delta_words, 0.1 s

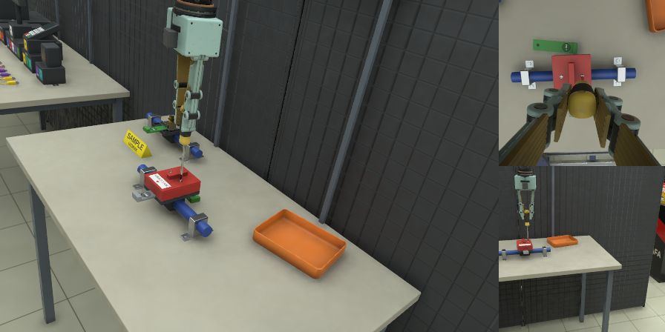R -96 377 906, 0 100 0, 50 0 -86, 32. Base. Camera 651, 7 47 88, 99 -16 0

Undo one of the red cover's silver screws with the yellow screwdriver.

R away 1 cw 21 close 32
